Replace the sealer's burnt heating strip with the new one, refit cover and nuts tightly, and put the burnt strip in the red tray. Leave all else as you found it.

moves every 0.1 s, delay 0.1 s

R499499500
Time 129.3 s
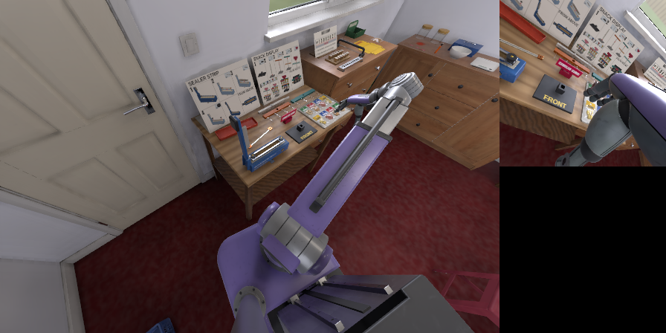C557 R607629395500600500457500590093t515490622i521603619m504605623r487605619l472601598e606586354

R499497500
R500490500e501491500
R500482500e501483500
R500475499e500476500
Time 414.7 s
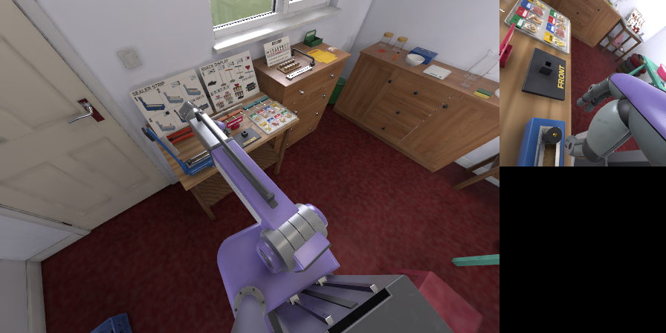C557 R458670408500600499596500527049t515516622i524580623m506580623r491531578l482532570e446620379

R513481496501466500500
R511483497500470500500
R510485497500473500500
R509487498501476501500
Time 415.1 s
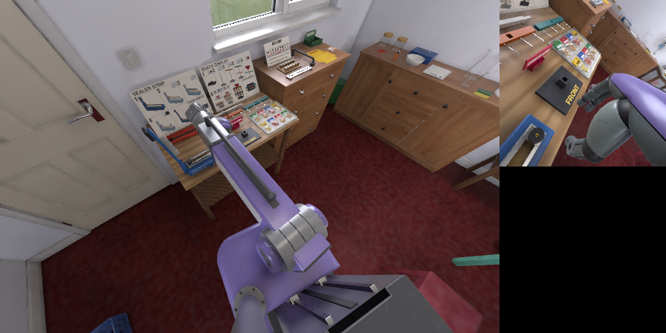C557 R463663407501600499574500567049t515515622i524580623m506580623r491531578l482532570e458614366

R508489498501481501500
R507491498501485500500
R505494498500488500500
R504496499500492500500
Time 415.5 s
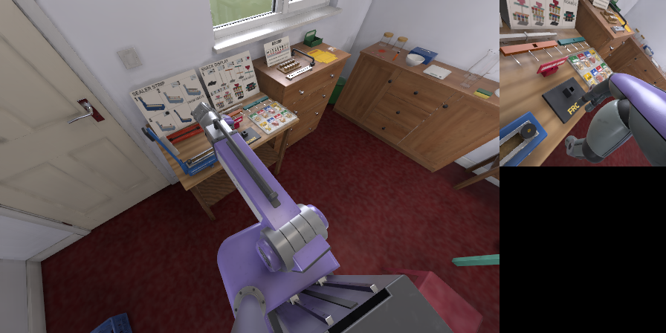C557 R465659406501600500554499584049t515515622i524580623m506580623r491531578l482532570e467611360

hold
hold
hold
hold
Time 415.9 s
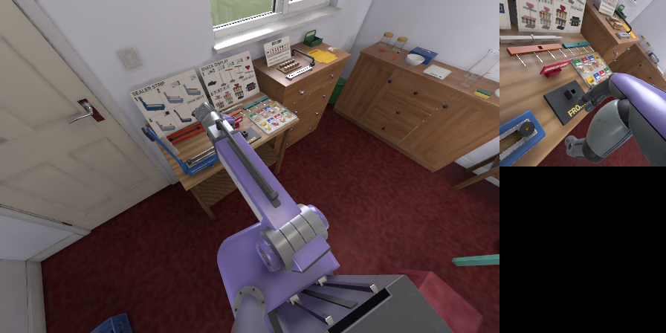C557 R466658406500600500550500587049t515515622i524580623m506580623r491531578l482532570e469610359

hold
hold
hold
hold
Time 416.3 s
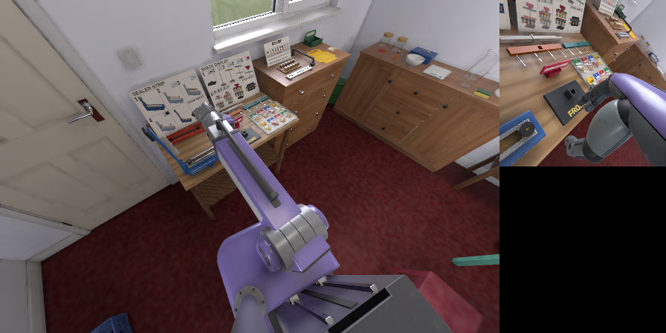C557 R466658406500600500550499587049t515515622i524580623m506580623r491531578l482532570e469610359

hold
hold
hold
hold
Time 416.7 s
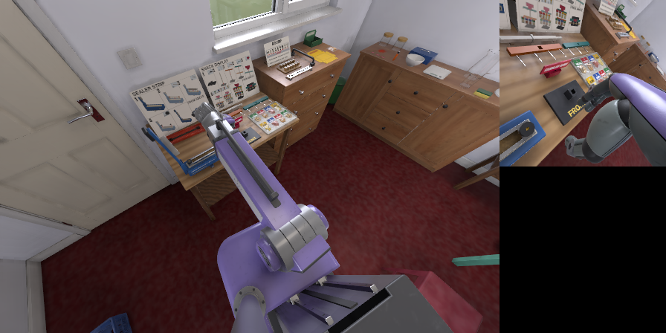C557 R466658406500600500550499587049t515515622i524580623m506580623r491531578l482532570e469610359

done
